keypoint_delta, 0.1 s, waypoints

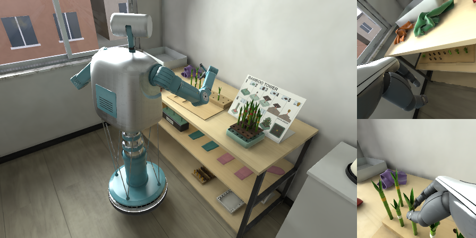R 197 727 1611, -55 71 44, 62 0 78, 0, tips 16 34 124, 16 56 125, 6 44 67. L -481 821 1728, 0 100 0, -6 0 -100, 12, tips 15 -27 124, 15 -67 125, 6 -43 74. Base. Camera 879, 1 57 82, 100 -2 0

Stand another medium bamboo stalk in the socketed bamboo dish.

R499460499505500506499500498t501511497i502489496m500501496 L500500500500500495500500504t500500500i500501500m500500500 B500500500
